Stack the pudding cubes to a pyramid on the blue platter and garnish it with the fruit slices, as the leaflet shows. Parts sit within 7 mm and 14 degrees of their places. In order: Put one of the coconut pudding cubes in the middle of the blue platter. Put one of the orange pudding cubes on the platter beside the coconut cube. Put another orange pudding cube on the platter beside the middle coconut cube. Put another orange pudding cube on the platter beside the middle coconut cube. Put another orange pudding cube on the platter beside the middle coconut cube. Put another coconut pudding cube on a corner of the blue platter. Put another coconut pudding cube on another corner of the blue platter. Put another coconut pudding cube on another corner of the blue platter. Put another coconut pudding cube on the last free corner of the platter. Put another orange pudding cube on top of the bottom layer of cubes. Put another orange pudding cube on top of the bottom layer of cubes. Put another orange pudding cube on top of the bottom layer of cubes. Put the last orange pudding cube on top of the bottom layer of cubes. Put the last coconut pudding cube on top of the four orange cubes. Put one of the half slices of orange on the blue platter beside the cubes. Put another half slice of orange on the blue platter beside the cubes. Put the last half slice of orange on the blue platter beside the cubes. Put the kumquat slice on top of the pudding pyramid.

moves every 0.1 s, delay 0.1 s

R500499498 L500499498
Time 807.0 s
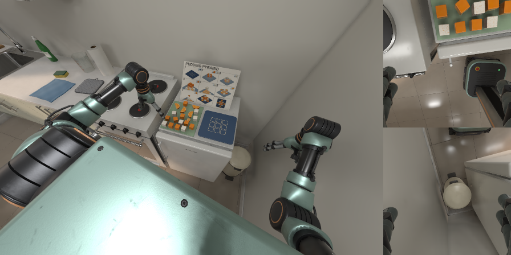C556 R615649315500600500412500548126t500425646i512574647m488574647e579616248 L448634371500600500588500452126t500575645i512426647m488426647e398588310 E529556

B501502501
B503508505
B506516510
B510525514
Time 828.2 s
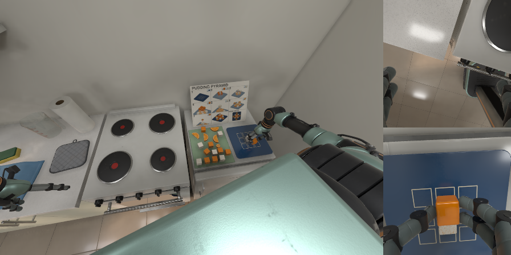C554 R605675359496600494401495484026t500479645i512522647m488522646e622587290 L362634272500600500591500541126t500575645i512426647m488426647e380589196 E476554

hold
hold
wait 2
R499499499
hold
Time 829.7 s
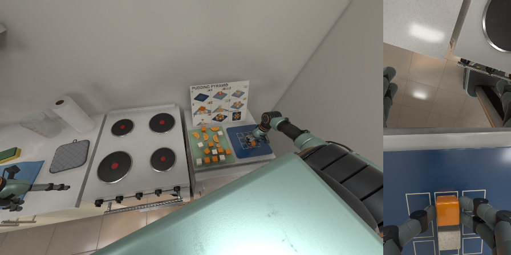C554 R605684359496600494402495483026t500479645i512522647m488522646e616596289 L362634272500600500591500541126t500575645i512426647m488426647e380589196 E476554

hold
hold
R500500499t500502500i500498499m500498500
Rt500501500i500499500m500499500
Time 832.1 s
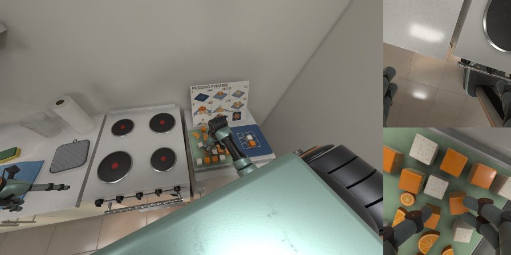C554 R531676345500600500420499440039t500472646i512528647m488527646e565628274 L362635272500600500591500541126t500575645i512426647m488426647e381589196 E476554

R493506498
R499502499
hold
hold
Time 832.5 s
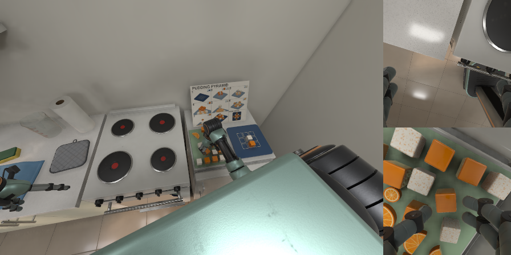C554 R528678344500600500421500439039t500472646i512528647m488527646e562628273 L362634272500600500591500541126t500575645i512426647m488426647e381589196 E476554

hold
hold
R502500500
R503500500
hold
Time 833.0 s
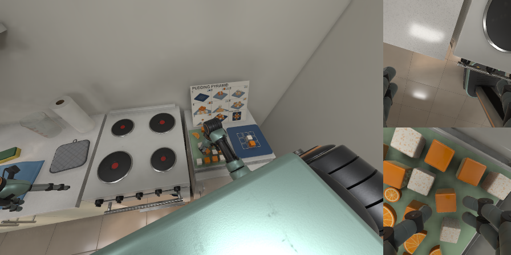C554 R528678345500600500421500439039t500472646i512528647m488527646e563628273 L362634272500600500591500541126t500575645i512426647m488426647e381589196 E476554

hold
hold
R501508499
R501517500
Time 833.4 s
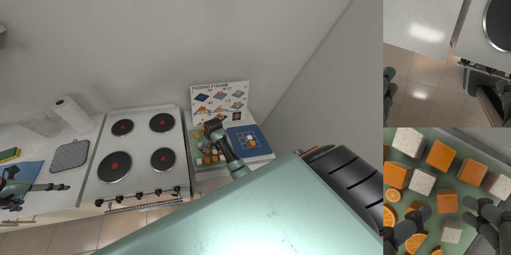C554 R529678345500600500421500439039t500472646i512528647m488527647e563628273 L362634272500600500591500541126t500575645i512426647m488426647e381589196 E476554

R501519499
R501514500501500500500
R501508499
hold
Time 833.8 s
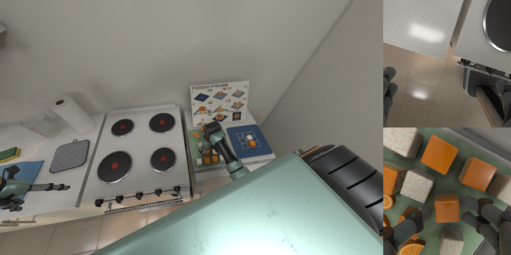C554 R528685345500600500421500439039t500472646i512528647m488527646e562628272 L362634272500600500591500541126t500575645i512426647m488426647e381589196 E476554

hold
hold
Rt500505500i500496500m500496500
Ri500495500m500495500
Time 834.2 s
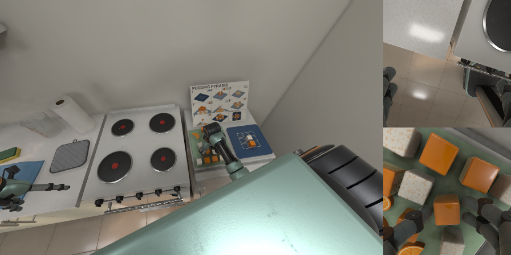C554 R528686345500600500421500439037t500473646i512527647m488526646e562628272 L362634272500600500591500541126t500575645i512426647m488426647e381589196 E476554

Rt500505500i500495500m500495500
Rt500505500i500495500m500495500
Rt500501500i500495500m500501500
Rt500503499i500499499m500498499
R501498500t500504498i500498499m500497499
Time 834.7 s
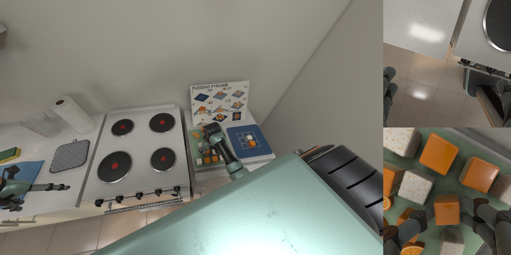C554 R528686345500600500421500439029t500476646i512522647m488523647e562628272 L362634272500600500591500541126t500575645i512426647m488426647e381589196 E476554

R501492500500501500500t500505498i500498499
R502483500500504500500t500504499i500497499
R505471501500513500500
R511462503500523500500
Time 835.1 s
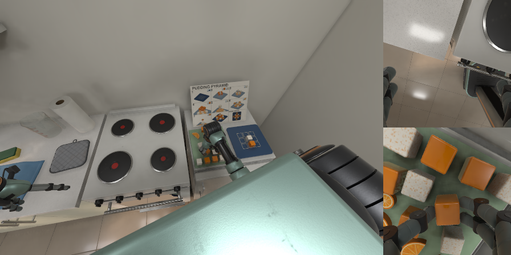C554 R529681345500600500418500442027t500478645i512522646m488522646e563628273 L362634272500600500591500541126t500575645i512426647m488426647e381589196 E476554

R521462507500530500500
R532468511500534500500
R540480514499536501500
R543491515499537501500
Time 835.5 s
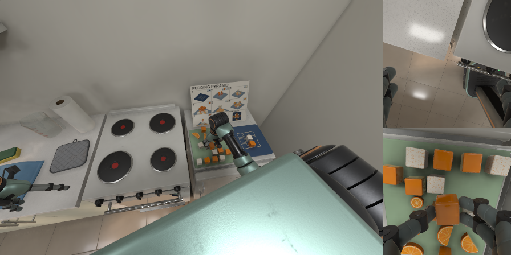C554 R538667348500600501402501483027t500478645i512522646m488522646e579624281 L362634272500600500591500541126t500575645i512426647m488426647e381589196 E476554

R542499514500536500500
R542502514500537500500
R541505513500536500500
R542505514500537500500
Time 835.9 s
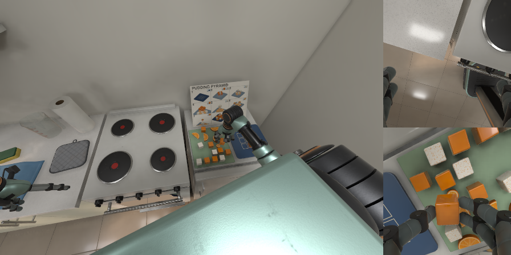C554 R555667354500600500406500534026t500478645i512522646m488522646e596614286 L362634272500600500591500541126t500575645i512426647m488426647e381589196 E476554

R541505514500536500500
R543505514501537500500
R544506515501537500500
R545506515501536500500
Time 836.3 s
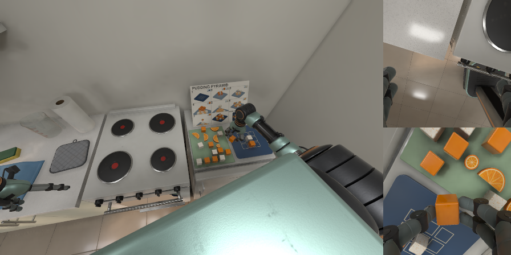C554 R572669361500600500436500577026t500479645i512522646m488522646e608605289 L362634272500600500591500541126t500575645i512426647m488426647e381589196 E476554

R543508514500533500500
R541509513500530500500
R528509510501521500500
R518509506501514500500
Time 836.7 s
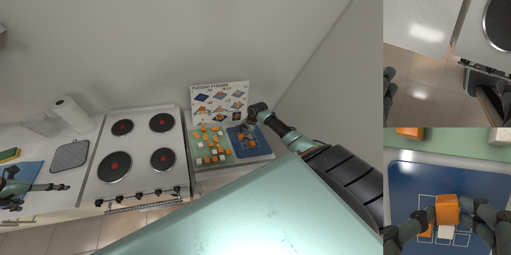C554 R589673367500600499476501597026t500479645i512522646m488522646e611599292 L362634272500600500591500541126t500575645i512426647m488426647e380589196 E476554

R508505501
hold
R500499499
R500499499500500500500
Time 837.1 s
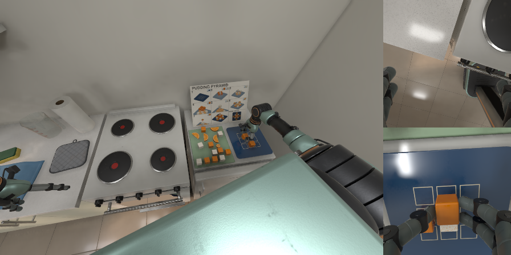C554 R592675368500600500484500599026t500479645i512522646m488522646e611599292 L362634272500600500591500541126t500575645i512426647m488426647e381589196 E476554

hold
R501500499
R501507499
R501514499
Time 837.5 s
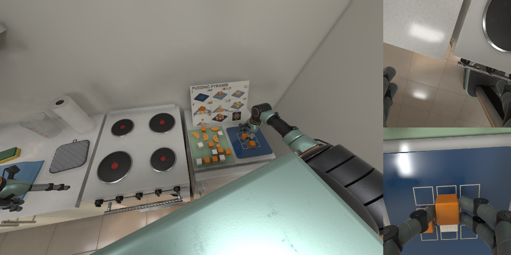C554 R593676368500600500484500599026t500479645i512522646m488522646e611600292 L362634272500600500591500541126t500575645i512426647m488426647e381589196 E476554

R500518498
R500517499
R500514499
R500508499
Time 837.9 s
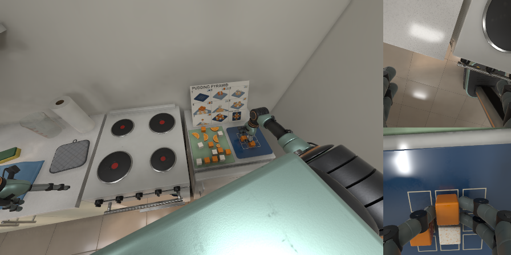C554 R592684368500600500484500599026t500479645i512522646m488522646e606604292 L362634272500600500591500541126t500575645i512426647m488426647e381589196 E476554

R501503499
hold
hold
R500499499
hold
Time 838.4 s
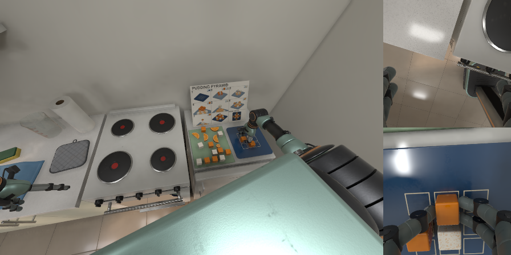C554 R593685368500600500484500599026t500479645i512522646m488522646e606605292 L362634272500600500591500541126t500575645i512426647m488426647e381589196 E476554

hold
hold
R499499498
hold
R500499499
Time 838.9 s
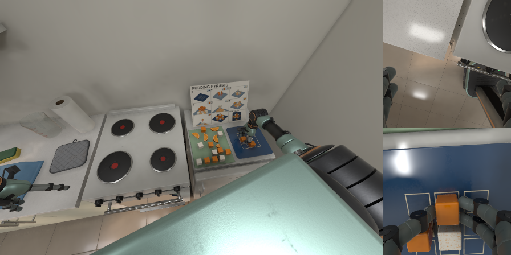C554 R592685368500600500484500599026t500479645i512522646m488522646e606605292 L362634272500600500591500541126t500575645i512426647m488426647e381589196 E476554

hold
hold
R500500499t500501500i500499500
Rt500501500i500499500m500500501
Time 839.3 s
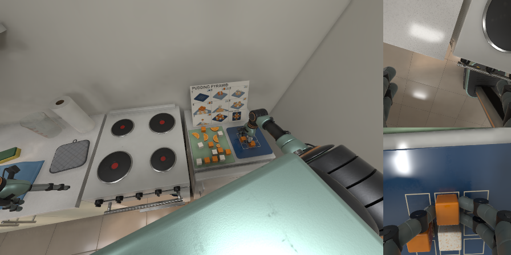C554 R592685368500600500484500599026t500478645i512522646m488522646e606605292 L362634272500600500591500541126t500575645i512426647m488426647e381589196 E476554

Rt500498500i500502500m500502500
R501498499t500497500i500503500m500503500
R501495499t500496500i500504500m500504500
R500491499t500495500
R498486497i500502500m500503500
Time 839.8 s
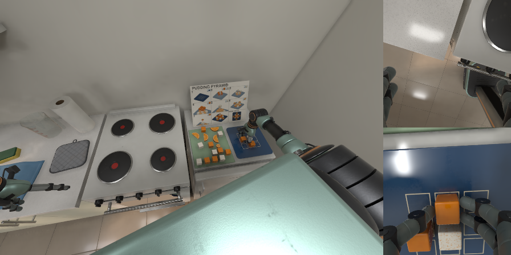C554 R592684368500600500484500599033t500475646i512525646m488525647e607604292 L362634272500600500591500541126t500575645i512426647m488426647e381589196 E476554

R493481494
R481482484500501500500i500501500
R468486474500502500500
R459491465500503500500
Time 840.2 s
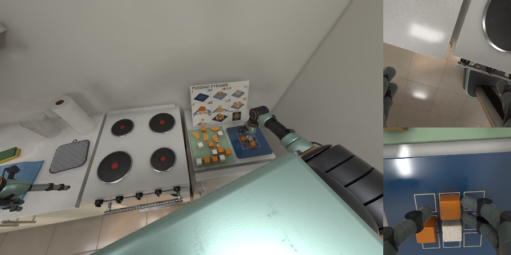C554 R587677363500600500485500599038t500472645i512527646m488527647e611602288 L362634272500600500591500541126t500575645i512426647m488426647e380589196 E476554

R455494464
R456498465499502501500
R460502468499503501500
R470506476
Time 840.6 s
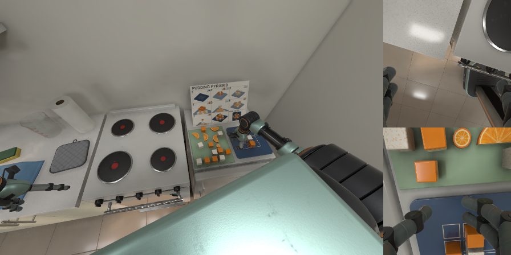C554 R569676350500600500488500599038t500472645i512527646m488527647e607609280 L362634272500600500591500541126t500575645i512426647m488426647e381589196 E476554

R482507485500501500500
R492505493
hold
hold
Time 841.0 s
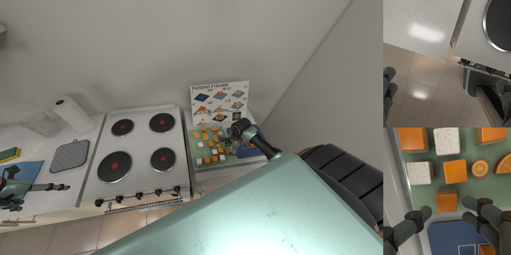C554 R562678344500600500490500599038t500472645i512527646m488527647e603613276 L362634272500600500591500541126t500575645i512426647m488426647e381589196 E476554

hold
hold
hold
R501508499
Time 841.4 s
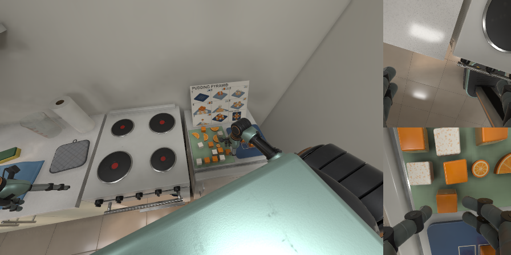C554 R562678344500600500490500599038t500472645i512527646m488527647e603613276 L362634272500600500591500541126t500575645i512426647m488426647e381589196 E476554

R501516499
R500518499
R500514500
R501508499
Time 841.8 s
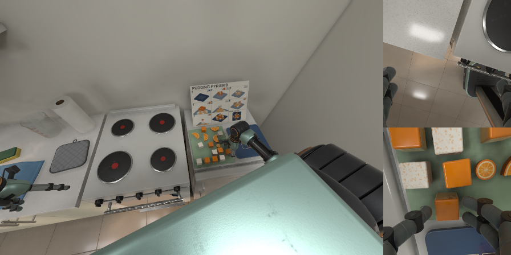C554 R562685344500600500490500599038t500472645i512527646m488527647e599616274 L362634272500600500591500541126t500575645i512426647m488426647e381589196 E476554

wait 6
R501499500
hold
hold
hold
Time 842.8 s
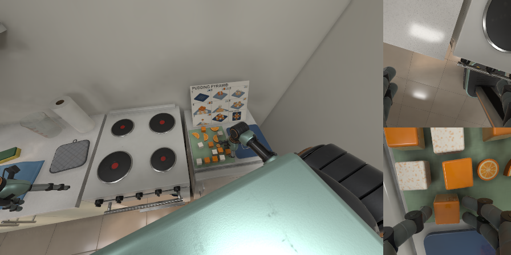C554 R562685344500600500490500599038t500472645i512527646m488527647e599616274 L362634272500600500591500541126t500575645i512426647m488426647e381589196 E476554

Rt500505500i500495500m500495500
hold
Rt500505500m500495500
Rt500505500i500495500m500495500
Rt500500499i500500501m500498500
Rt500503499i500498499m500497499
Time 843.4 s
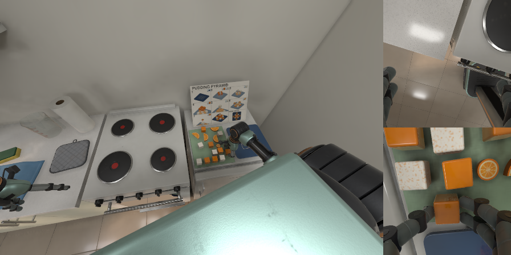C554 R562685344500600500490500599029t500477646i512522647m488523647e599616274 L362634272500600500591500541126t500575645i512426647m488426647e381589196 E476554

R501496500m500498499
R501489500t500504499i500497499m500498499
R509482504
R523479510500499500500
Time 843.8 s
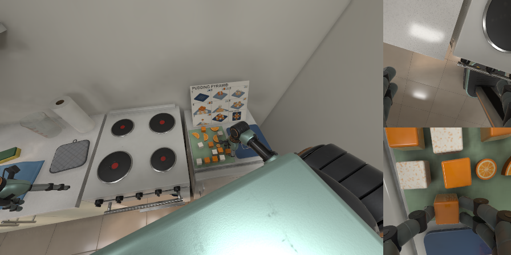C554 R562683345500600500490500599028t500477645i512522646m488522647e602614276 L362634272500600500591500541126t500575645i512426647m488426647e381589196 E476554

R537480518m500498499
R547484523500499500500
R551488525500498500500
R552489526
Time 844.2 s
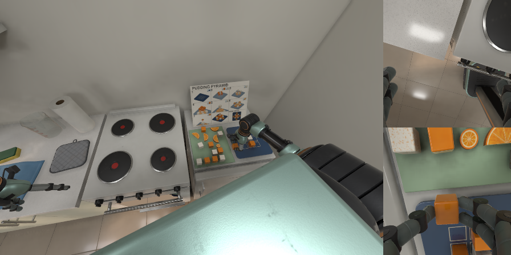C554 R578676353500600500488500599027t500477645i512522646m488522646e615599284 L362634272500600500591500541126t500575645i512426647m488426647e381589196 E476554

R552489526500498500500
R551490526
R551493526500498500500
R550498525
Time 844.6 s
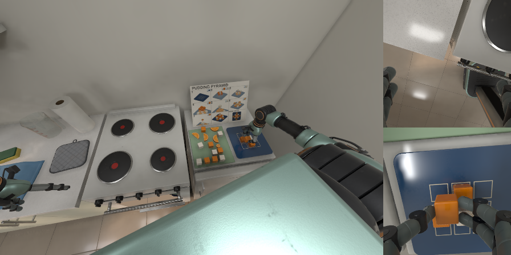C554 R599672364500600500486500599027t500477645i512521646m488522646e620589291 L362634272500600500591500541126t500575645i512426647m488426647e381589196 E476554

R541504520
R526509512
R512510505501499499500
hold
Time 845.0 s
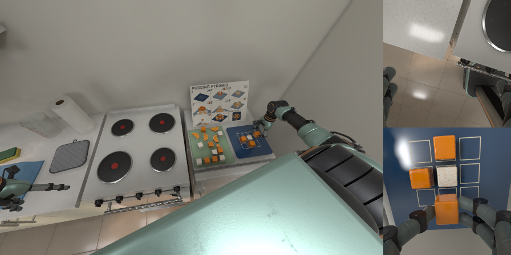C554 R614674371499600499485501599027t500478645i512521646m488522646e615592295 L362634272500600500591500541126t500575645i512426647m488426647e380589196 E476554

R500501498
R500499498
hold
hold
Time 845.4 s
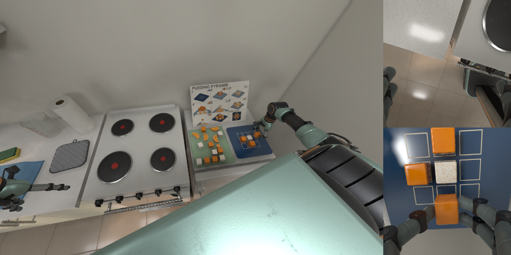C554 R614675372500600500484500599027t500478645i512521646m488522646e615592295 L362634272500600500591500541126t500575645i512426647m488426647e380589196 E476554

hold
R499499499
hold
hold
hold
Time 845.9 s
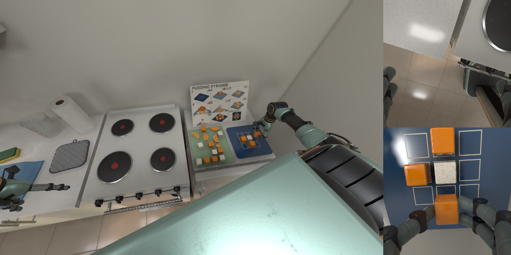C554 R614675372500600500484500599027t500478645i512521646m488522646e615592295 L362634272500600500591500541126t500575645i512426647m488426647e380589196 E476554

R500507498
R500514498500501500500
R500519499
R500517500
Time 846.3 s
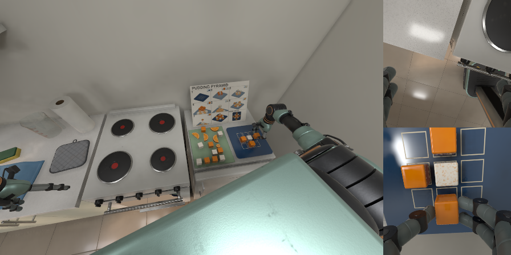C554 R614680371500600500485500599027t500478645i512521646m488522646e612596296 L362634272500600500591500541126t500575645i512426647m488426647e380589196 E476554

R500513499
R500508499
hold
hold
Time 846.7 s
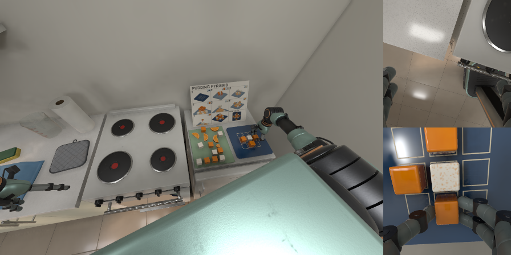C554 R614685371500600500485500599027t500478645i512521646m488522646e610599296 L362634272500600500591500541126t500575645i512426647m488426647e381589196 E476554

hold
hold
R500500499t500501500i500499500m500499500
Rt500501500i500500501m500499500
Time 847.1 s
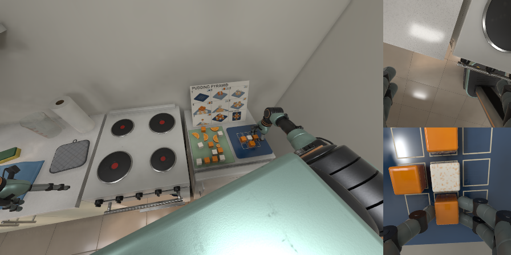C554 R614685371500600500485500599027t500478645i512521646m488522646e610599296 L362634272500600500591500541126t500575645i512426647m488426647e380589196 E476554

Rt500498500i500502500m500502500
R500498499t500497500i500503500m500503500
R500495499t500496500i500504500m500504500
R501491499i500504500
R500485499t500497500m500503500
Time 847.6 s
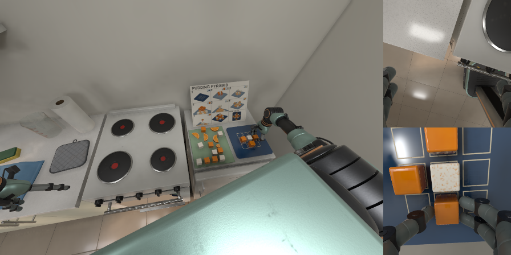C554 R614684371500600500485500599034t500474645i512525647m488525646e611598296 L362634272500600500591500541126t500575645i512426647m488426647e381589196 E476554

R496479497
R482476492i500501500
R467479485500499501500
R453486479
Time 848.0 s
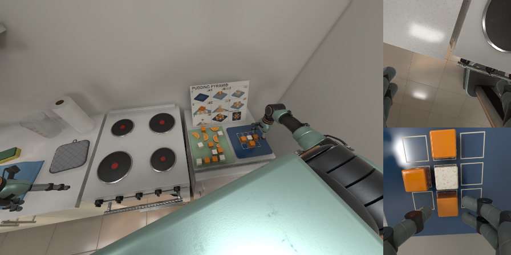C554 R609676370500600500485500599038t500472645i512527647m488527646e617592293 L362634272500600500591500541126t500575645i512426647m488426647e380589196 E476554

R445494476499499500500
R441499474499499500500
R440501475
R441502475500499501500
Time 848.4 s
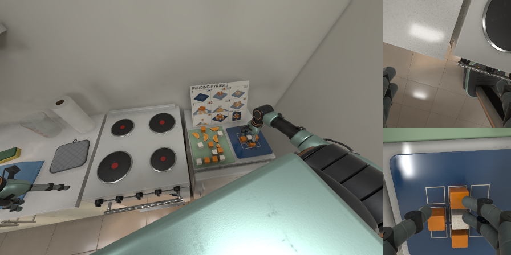C554 R586673360501600500483500599038t500472645i512527647m488527646e614599287 L362634272500600500591500541126t500575645i512426647m488426647e381589196 E476554

R441503475500498501500
R447504477
R454506480
R467507486
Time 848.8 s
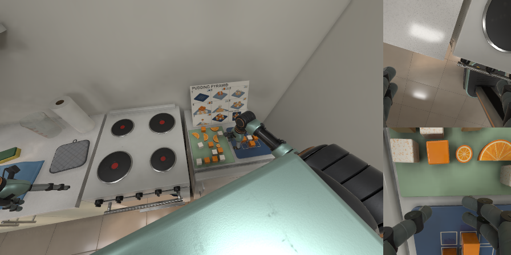C554 R563675350500600500481500598038t500472645i512527647m488527646e600614280 L362634272500600500591500541126t500575645i512426647m488426647e381589196 E476554

R481508491
R492505496
hold
hold
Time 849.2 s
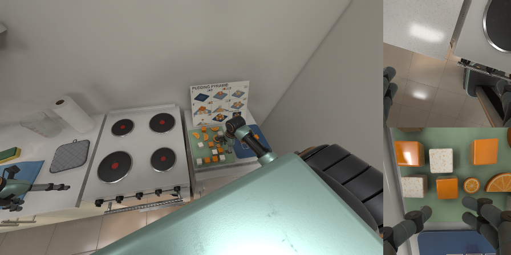C554 R555678347500600500481500598038t500472645i512527647m488527646e594618277 L362634272500600500591500541126t500575645i512426647m488426647e381589196 E476554

hold
R501500499
hold
R501500499
R502500499
hold
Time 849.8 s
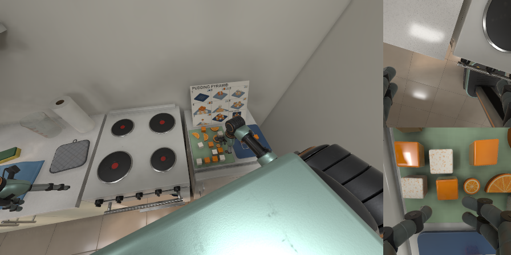C554 R556678347500600500481500598038t500472645i512527647m488527646e594618277 L362634272500600500591500541126t500575645i512426647m488426647e381589196 E476554

hold
hold
R500506500
R500513501
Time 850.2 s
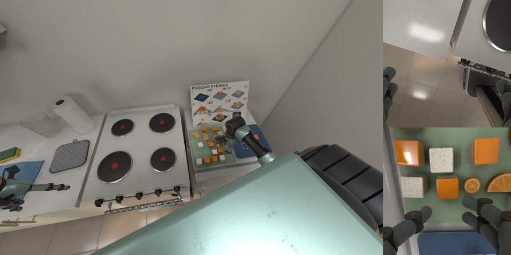C554 R556678347500600500481500598038t500472645i512527647m488527646e594618277 L362634272500600500591500541126t500575645i512426647m488426647e381589196 E476554

R501515500
R501512500
R501508499
R500505499
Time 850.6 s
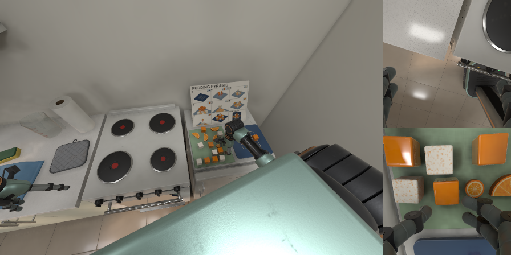C554 R556684348500600500481500598038t500472645i512527647m488527646e592620277 L362634272500600500591500541126t500575645i512426647m488426647e381589196 E476554

R497502499
R493500499
R491499498
R491499498
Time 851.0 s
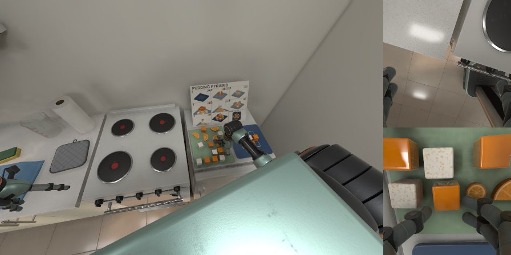C554 R554685347500600500481500598038t500472645i512527647m488527646e588621276 L362634272500600500591500541126t500575645i512426647m488426647e381589196 E476554

R492499498
R492499498
hold
hold
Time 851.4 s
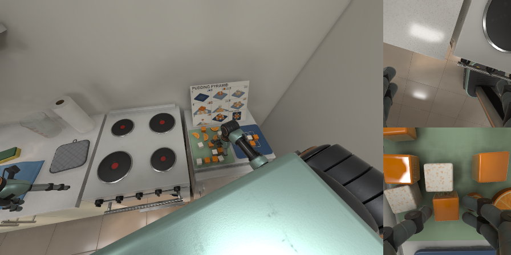C554 R550685347500600500481500598038t500472645i512527647m488527646e585623275 L362634272500600500591500541126t500575645i512426647m488426647e381589196 E476554

hold
Rt500504500i500496500m500497500
Ri500495500m500496500
Rt500504500i500495500m500496500
Rt500504500i500495500m500496500
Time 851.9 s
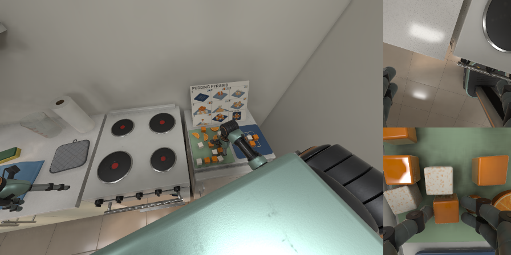C554 R550685347500600500481500598032t500475645i512524647m488524646e585623275 L362634272500600500591500541126t500575645i512426647m488426647e381589196 E476554

Rt500502500i500495500m500496500
Rt500499500i500500499m500496500
Rt500503499i500497499m500499500
Rt500504499
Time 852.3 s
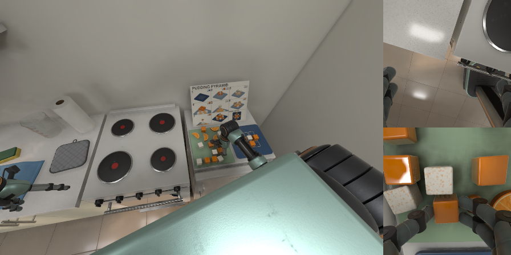C554 R550685347500600500481500598030t500475646i512522647m488522647e585623275 L362634272500600500591500541126t500575645i512426647m488426647e381589196 E476554

R500498499
R500492499500499500500t500504499
R502485501500497500500m500498499
R513478507500488500500i500497499
